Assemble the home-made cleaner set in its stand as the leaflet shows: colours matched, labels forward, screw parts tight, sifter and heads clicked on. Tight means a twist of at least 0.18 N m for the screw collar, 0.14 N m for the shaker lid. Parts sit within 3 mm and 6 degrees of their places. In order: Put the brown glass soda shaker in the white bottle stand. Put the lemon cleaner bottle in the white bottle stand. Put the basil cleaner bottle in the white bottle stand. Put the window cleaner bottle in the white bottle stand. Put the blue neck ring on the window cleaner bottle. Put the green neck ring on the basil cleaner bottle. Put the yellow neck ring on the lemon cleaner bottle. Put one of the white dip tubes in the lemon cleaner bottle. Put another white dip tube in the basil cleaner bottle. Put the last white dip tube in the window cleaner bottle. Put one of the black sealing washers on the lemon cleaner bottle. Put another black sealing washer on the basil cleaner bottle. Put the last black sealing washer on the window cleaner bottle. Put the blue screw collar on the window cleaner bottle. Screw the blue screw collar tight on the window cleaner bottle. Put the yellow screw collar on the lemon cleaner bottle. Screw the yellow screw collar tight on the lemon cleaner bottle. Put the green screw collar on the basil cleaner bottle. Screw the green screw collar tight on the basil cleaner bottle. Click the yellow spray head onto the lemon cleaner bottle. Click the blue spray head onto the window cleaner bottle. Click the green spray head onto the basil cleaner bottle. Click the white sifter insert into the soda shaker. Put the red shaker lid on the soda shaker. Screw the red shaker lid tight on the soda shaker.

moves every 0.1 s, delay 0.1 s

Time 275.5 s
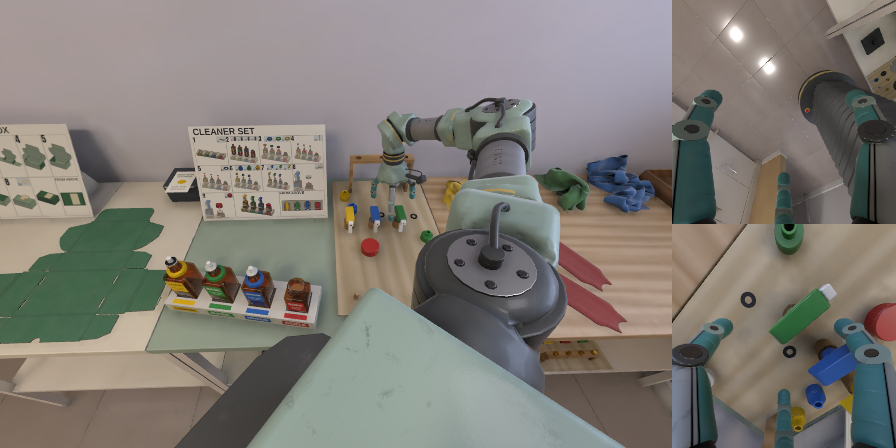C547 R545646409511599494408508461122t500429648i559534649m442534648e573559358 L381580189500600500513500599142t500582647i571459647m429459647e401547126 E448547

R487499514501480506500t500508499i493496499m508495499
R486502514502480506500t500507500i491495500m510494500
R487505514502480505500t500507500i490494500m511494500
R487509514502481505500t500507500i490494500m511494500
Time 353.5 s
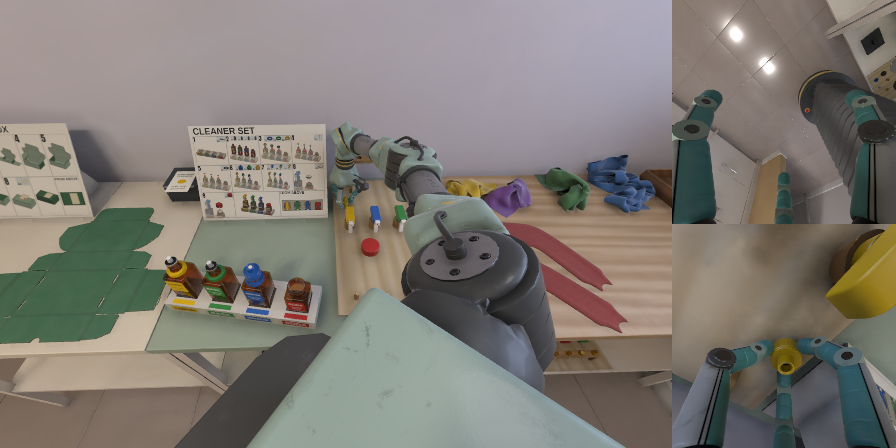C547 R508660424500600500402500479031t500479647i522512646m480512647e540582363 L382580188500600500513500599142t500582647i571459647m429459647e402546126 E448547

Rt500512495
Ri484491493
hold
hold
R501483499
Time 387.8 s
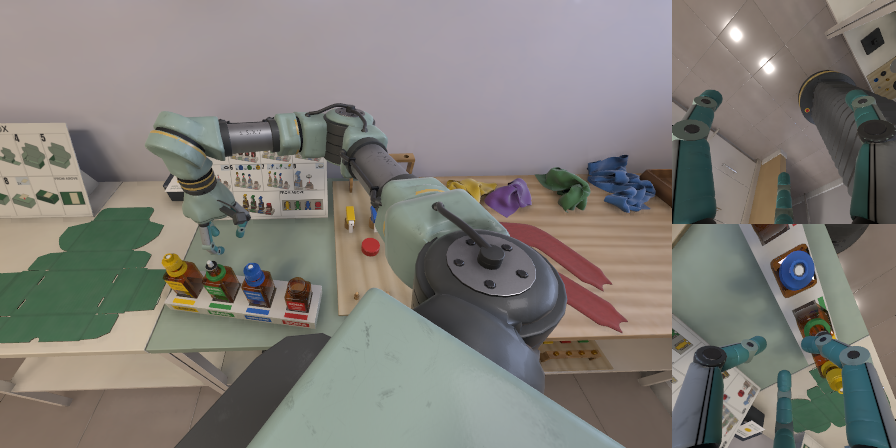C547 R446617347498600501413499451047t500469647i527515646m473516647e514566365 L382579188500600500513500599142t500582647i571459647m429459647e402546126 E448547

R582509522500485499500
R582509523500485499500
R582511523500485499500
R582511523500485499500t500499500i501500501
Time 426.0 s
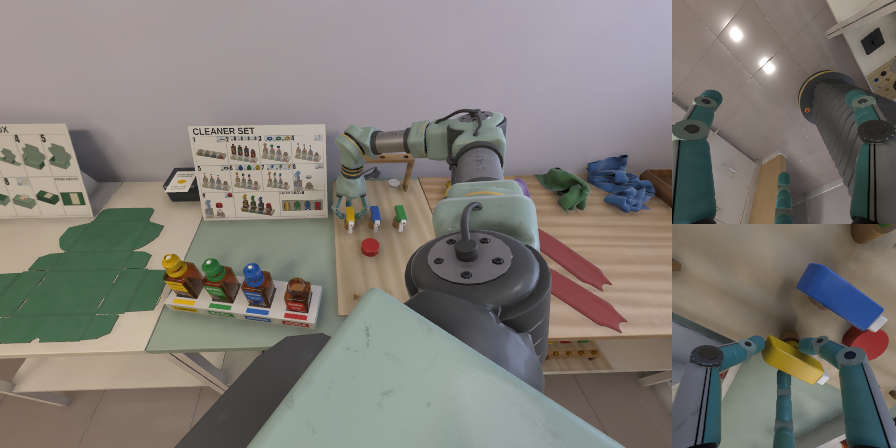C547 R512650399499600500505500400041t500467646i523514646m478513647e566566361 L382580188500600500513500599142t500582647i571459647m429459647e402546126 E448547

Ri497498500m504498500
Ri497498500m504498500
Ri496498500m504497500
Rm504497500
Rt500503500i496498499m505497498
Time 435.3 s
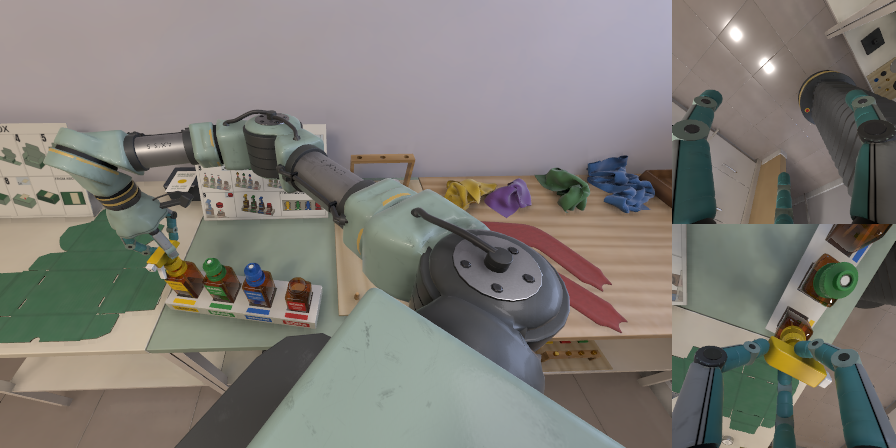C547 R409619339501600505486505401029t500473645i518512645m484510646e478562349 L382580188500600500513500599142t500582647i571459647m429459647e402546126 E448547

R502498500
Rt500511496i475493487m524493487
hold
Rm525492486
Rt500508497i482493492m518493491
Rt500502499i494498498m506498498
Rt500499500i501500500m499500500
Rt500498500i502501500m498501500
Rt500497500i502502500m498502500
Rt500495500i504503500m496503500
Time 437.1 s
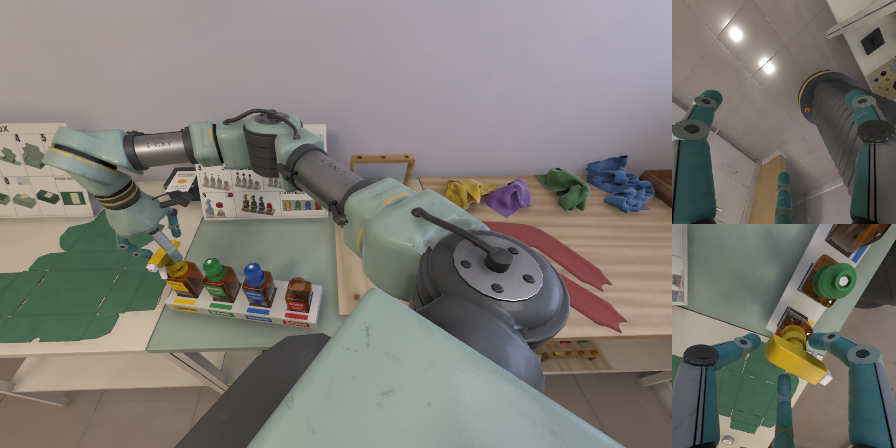C547 R409617339501600505486506401062t500462646i534520646m467519647e478559350 L382580188500600500513500599142t500582647i571459647m429459647e403546126 E448547

R545478521500499500500i501500500m499501500
R562493530500498500500t500499500
R572506534499497500500t500499500m499501500
R576515536499497500500
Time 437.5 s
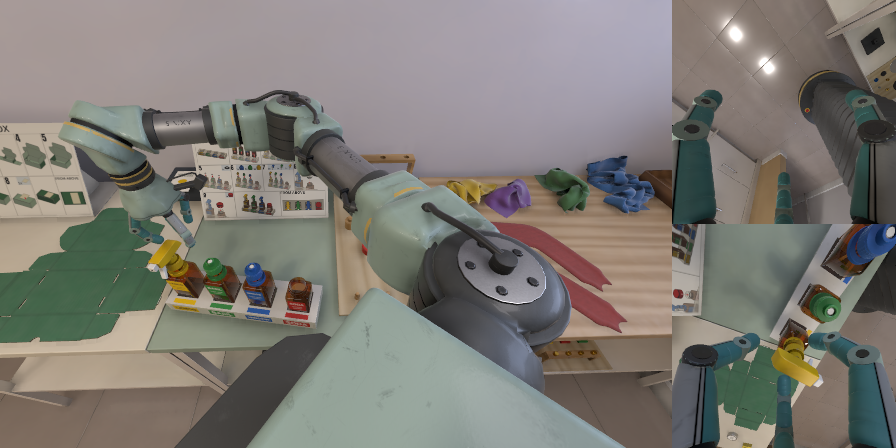C547 R422611346500600506487506401064t500460646i535520646m466520647e494557360 L382580189501600500513500599142t500582647i571459647m429459647e403546126 E448547

R576519536498497500500t500498500i501501500m498500500
R576519536499497500500t500499500
R576520536499497499500t500499500m498501500
R576519536499496499500m499501500
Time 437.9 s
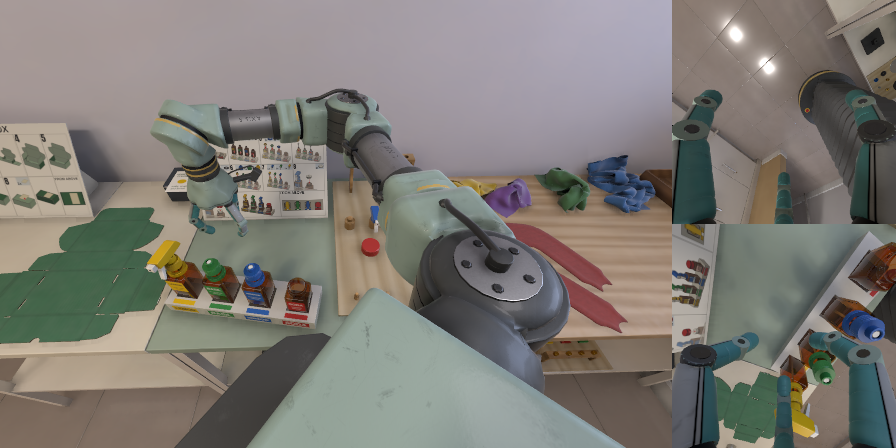C547 R445617357500600505491505401066t500459646i535520646m464520647e518561367 L382580188500600500513500599142t500582647i571459647m429459647e402546126 E448547

R576520536t500499500i501501500m499501500
R577520536498497500500
R577520536499497500500t500498500i502501500
R576520536499497500500
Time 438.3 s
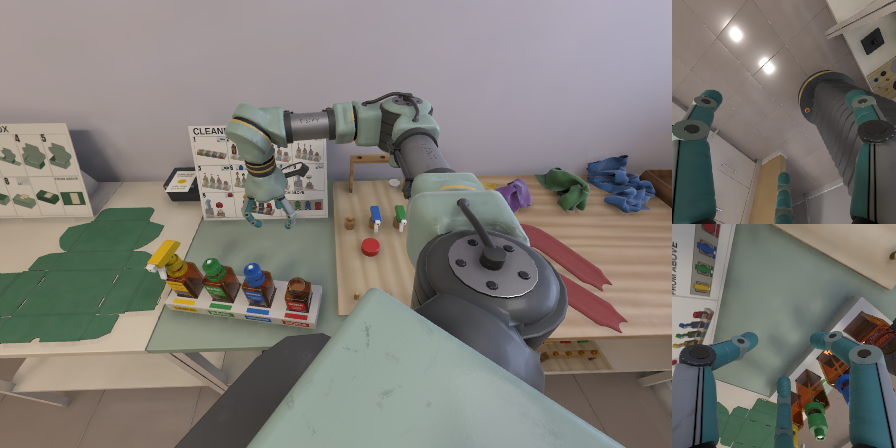C547 R469624369500600503494503400068t500458646i536521646m464521647e543562367 L382580188500600500513500599142t500582647i571459647m429459647e402546126 E448547

R576519536499497500500m499501500
R576519536499497500500
R576519536499497500500t500499500m498501500
R575519536499497500500
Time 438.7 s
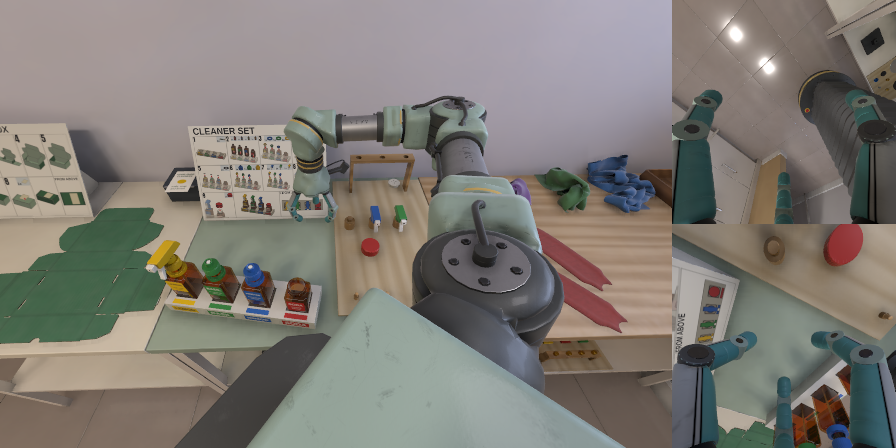C547 R493630381500600502498502400070t500457646i537522646m463522647e563562362 L382580188500600500513500599142t500582647i571459647m429459647e402546126 E448547

R574519535499497500500t500499500i501501500
R570518533499497500500
R564516529500497500500
R554513525
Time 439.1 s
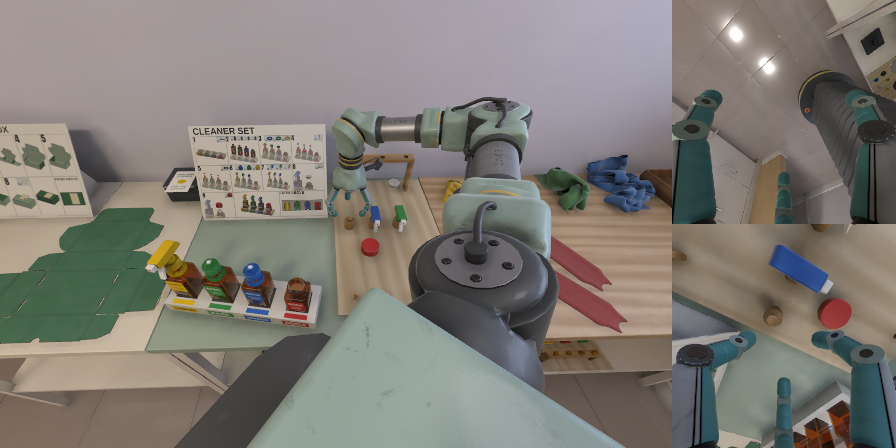C547 R516637393500600500501500400072t500456646i538522646m462522647e575560357 L381580188500600500513500599142t500582647i571459647m429459647e402546126 E448547

R545510520500498500500t500499500i501500500
R534508516
R526506511
R516503507
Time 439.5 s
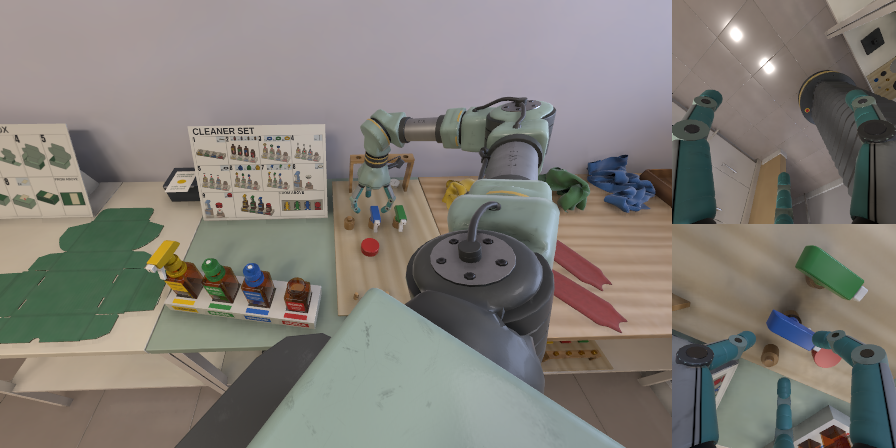C547 R529640399500600500503500400073t500455646i538522646m462522647e579558355 L381580189500600500513500599142t500582647i571459647m429459647e401546126 E448547

hold
hold
hold
hold
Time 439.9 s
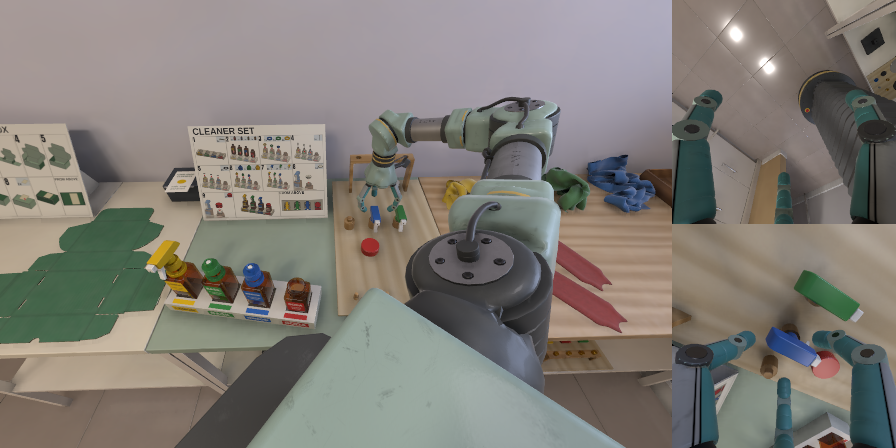C547 R532641401500600500503500400073t500455646i539522646m462522647e580558354 L381580189500600500513500599142t500582647i571459647m429459647e401546126 E448547

hold
hold
R499498498
R498498497
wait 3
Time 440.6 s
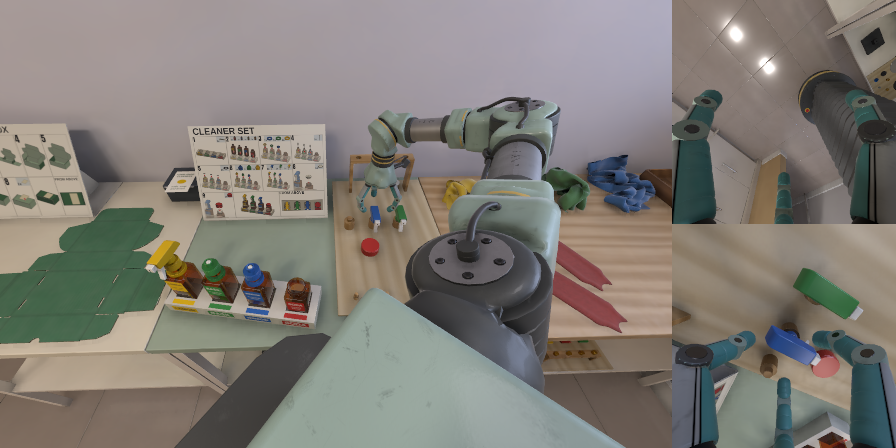C547 R532641400500600500503500400073t500455646i539522646m462522647e580558354 L381580189500600500513500599142t500582647i571459647m429459647e401546126 E448547

hold
R501508499500499500500
R501516499500498500500
R501523499
R500523499
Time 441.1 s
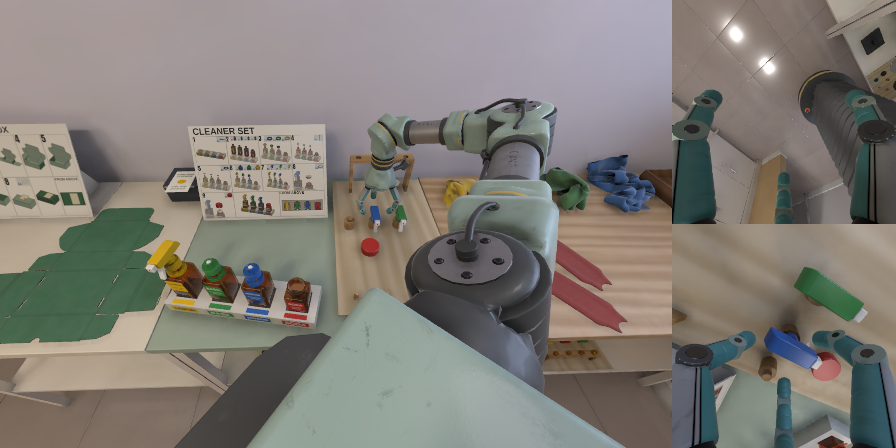C547 R532645400500600500505500400073t500455646i539522646m462522647e579559355 L381580189500600500513500599142t500582647i571459647m429459647e401546126 E448547

R501517499
hold
hold
hold
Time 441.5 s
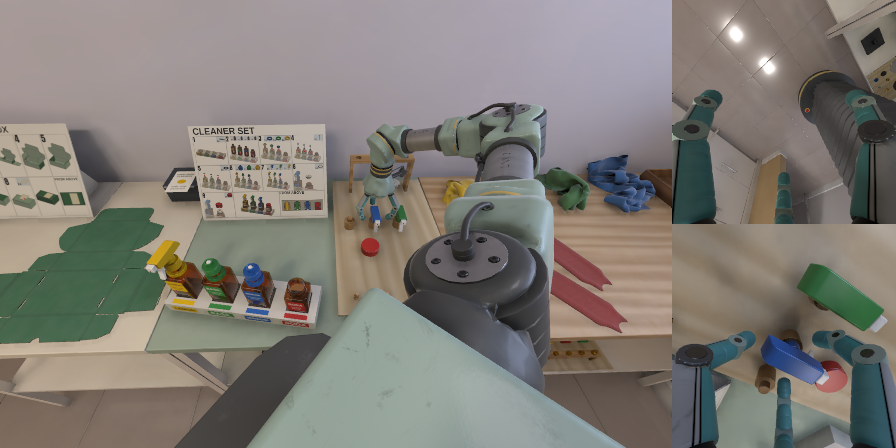C547 R532650400500600500505500400073t500455646i539522646m462522647e578561355 L381580189500600500513500599142t500582647i571459647m429459647e402546126 E448547

hold
Rt500505500i496498500m504498500
hold
Ri496498500m504498500
Rt500504500i496498500m504497500
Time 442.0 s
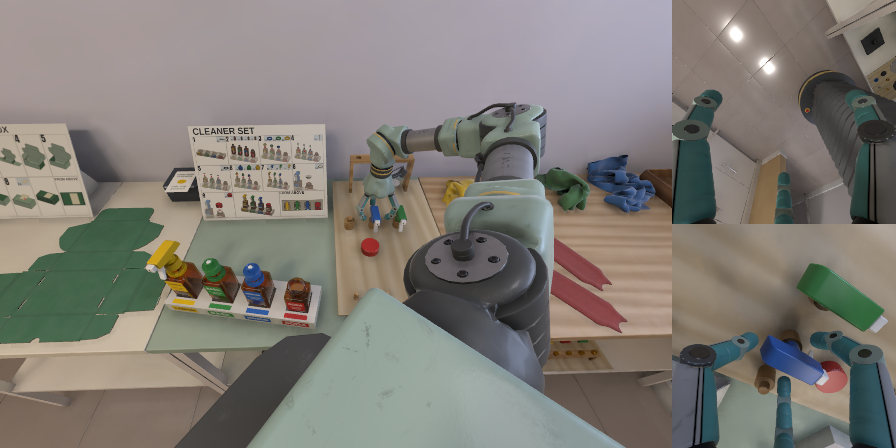C547 R532650400500600500505500400065t500460646i535520646m465520647e578561355 L381580189500600500513500599142t500582647i571459647m429459647e402546126 E448547

Rt500504500i496498500m504497500
Rt500504500i496498500m504497500
Rt500504500i496498500m504498500
Rt500504500i496498500m505498500
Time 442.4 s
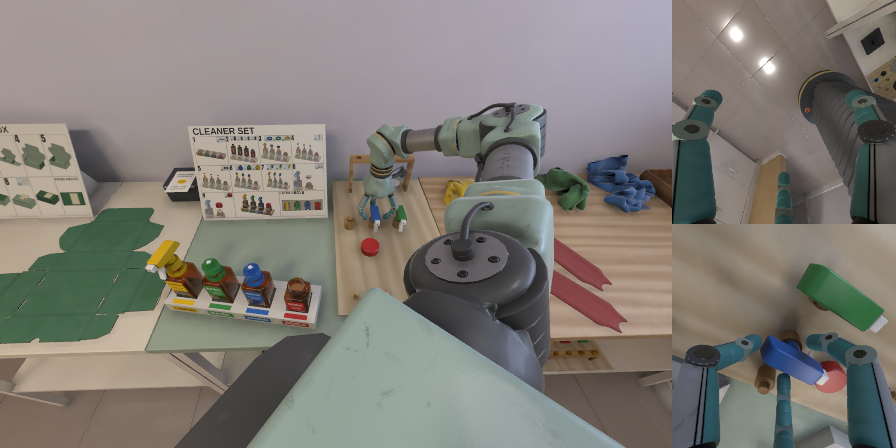C547 R532650400500600500505500400055t500464646i531518646m469517647e578561355 L381580189500600500513500599142t500582647i571459647m429459647e402546126 E448547

Rt500504500i496498500m504498500
Rt500504500i496498500m504498500
Rt500504500i496498500m504497500
Rt500499500i497498500m504497500
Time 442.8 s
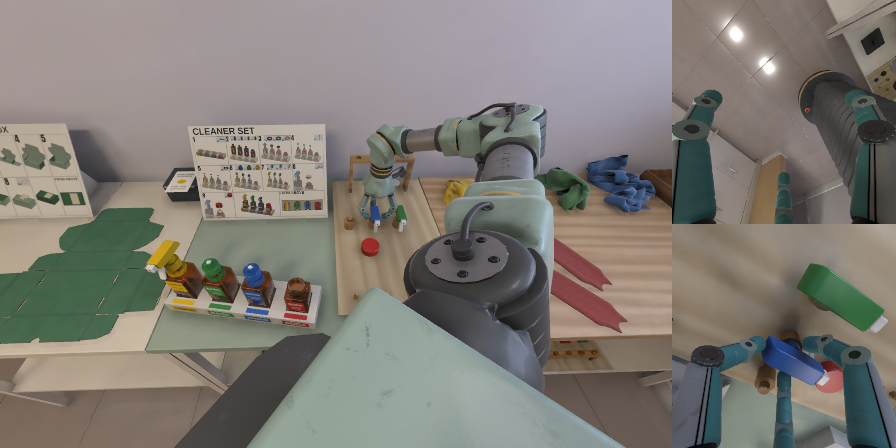C547 R532650400500600500505500400046t500468646i526516646m474515647e578561355 L381580189500600500513500599142t500582647i571459647m429459647e402546126 E448547

Ri497498500m504497500
Ri497498500m504498500
Ri497498500m504498500
Ri497498500m504498500
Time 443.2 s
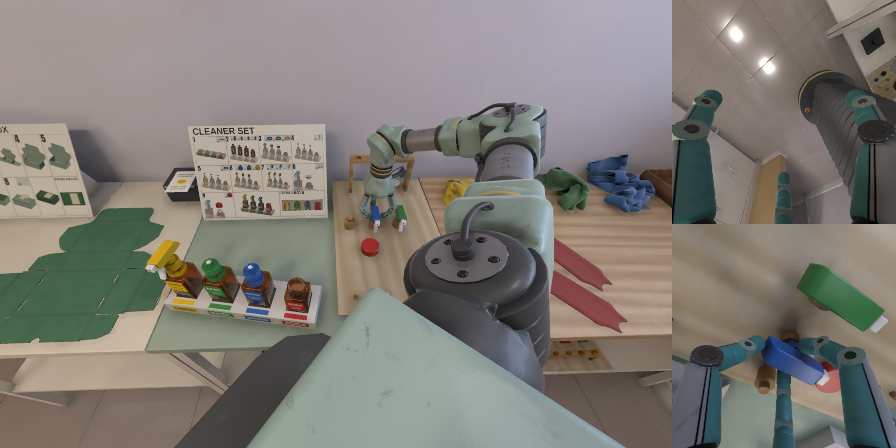C547 R532650400500600500505500400040t500467646i523514646m479512647e578561355 L381580189500600500513500599142t500582647i571459647m429459647e402546126 E448547

Ri497498500m504498500
Ri497498500m504498500
Ri497498500m505498500
Ri496498500m501500500
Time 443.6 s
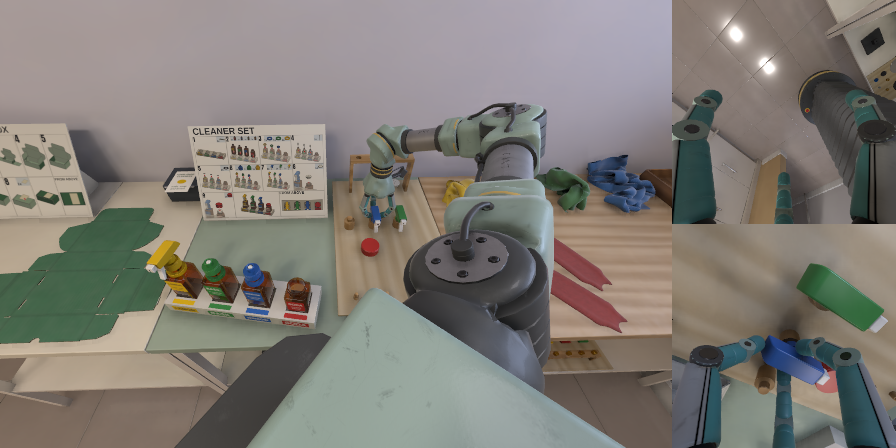C547 R532650400500600500505500400035t500467646i520512647m483510647e578561355 L381580189500600500513500599142t500582647i571459647m429459647e402546126 E448547

Rt500504499i495497498m506497497
Rt500512497i486492493m515492492
Rt500514496i483491491m518490490
hold
hold
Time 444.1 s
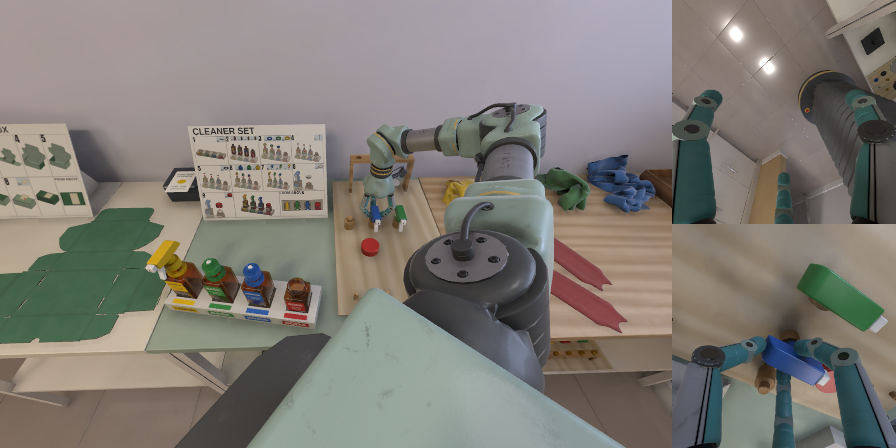C547 R532650400500600500505500400031t500469646i519510646m484509646e578561355 L381580189500600500513500599142t500582647i571459647m429459647e402546126 E448547

R500483499m516492491
R499467498
R494451494
R487444488501501500500
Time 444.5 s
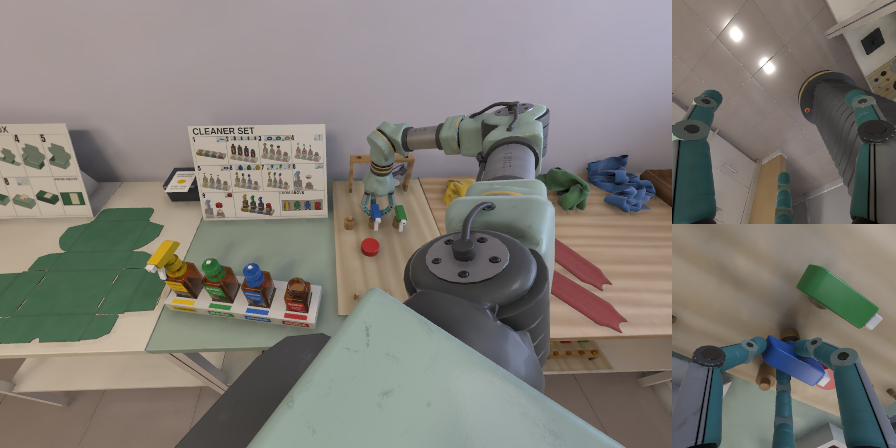C547 R532645400500600500505500400031t500469646i519510646m484508646e580559354 L381580188500600500513500599142t500582647i571459647m429459647e402546126 E448547

R474446476501502500500
R462452465501503499500t500514495i482491491m518491490
R451462455501503499500t500516494i480490489m521490488
R444471450501504499500t500518493i477489487m523489486
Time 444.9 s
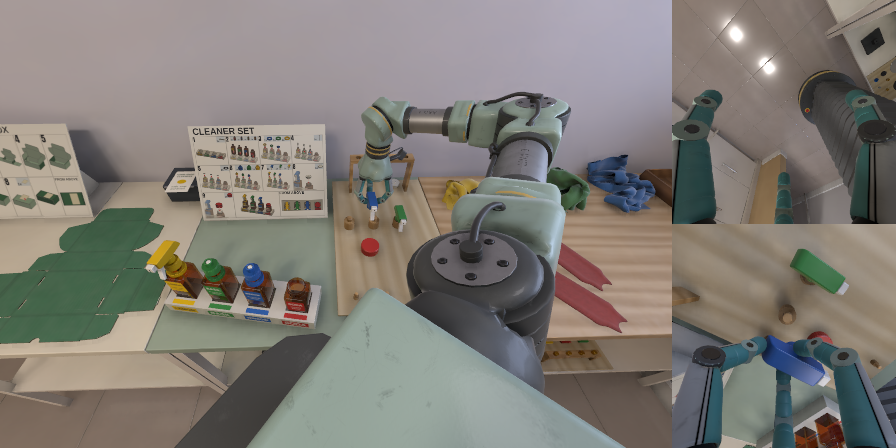C547 R523628393500600501503501400031t500470646i519510646m484509646e580556354 L381580189500600500513500599142t500582647i571459647m429459647e401546126 E448547

R442476448501504500500
R441478447501504500500t500515494i479490489m520490488e466506519
R441478447500504500500t500510496i484493492m516492491e459504521
R441478446500504500500
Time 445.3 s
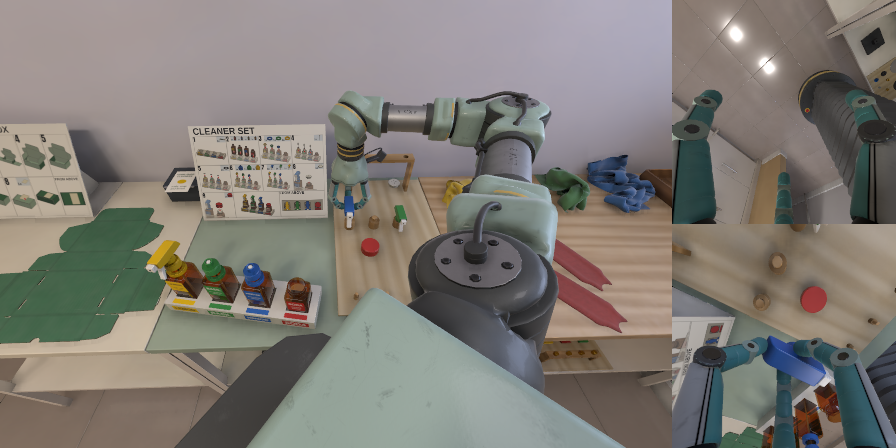C547 R505621377501600503499503400030t500471646i519510646m484509646e571558359 L381580189500600500513500599142t500582647i571459647m429459647e402546126 E448547

R441479447501504500500
R441479446501504500500t500511496
R441479447501504500500
R441479446501505501500
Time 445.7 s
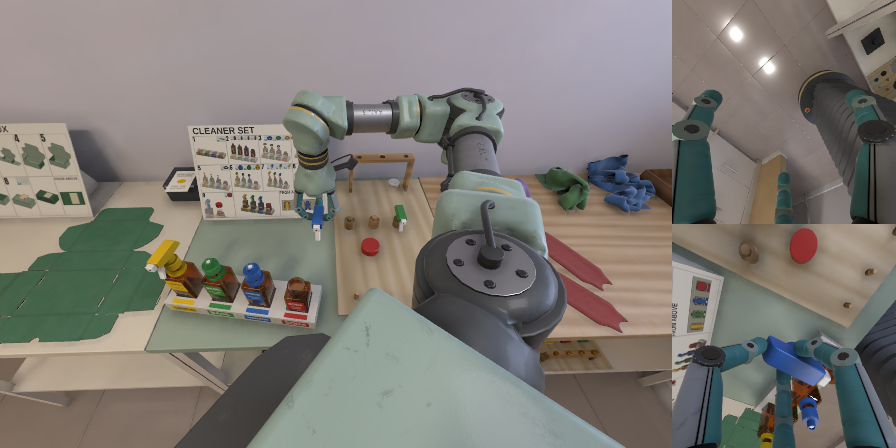C547 R486614360501600504494504400030t500470646i519510646m484509646e553559366 L381579189500600500513500599142t500582647i571459647m429459647e402545126 E448547

R442479447501504501500
R443480448501504501500m517493491
R448483453501504500500
R454488458
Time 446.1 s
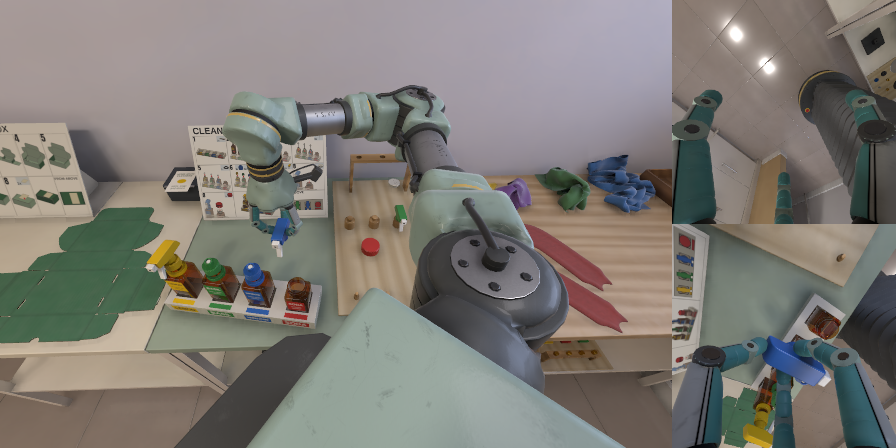C547 R467608343501600505489505401030t500470646i519510646m484509646e528559368 L382579188500600500513500599142t500582647i571459647m429459647e402545126 E448547

R466500468500503500500
R477513478i483494492m517494492
R489519488
R496518495
